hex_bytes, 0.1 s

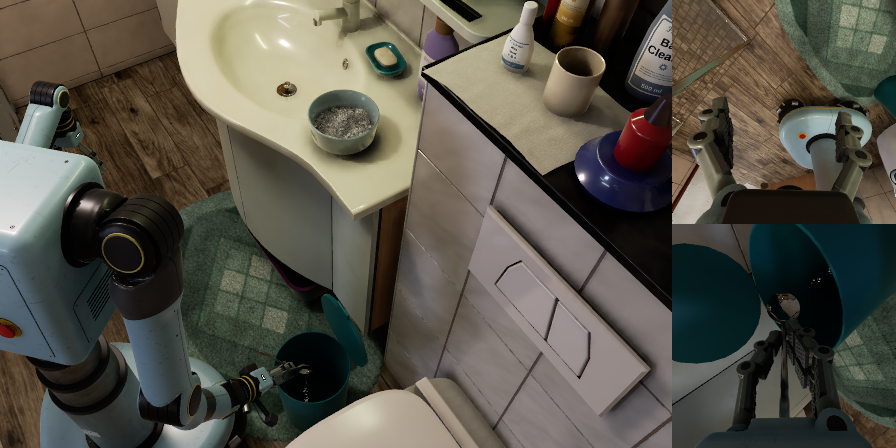R -120 1493 640, 60 56 57, -60 79 -15, 5. L -658 1198 1056, -2 100 -7, 97 0 -23, 104. Camera 1827, 0 81 59, 100 0 0

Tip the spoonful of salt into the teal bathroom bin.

8008008007FD806819FFF800800800800800800000
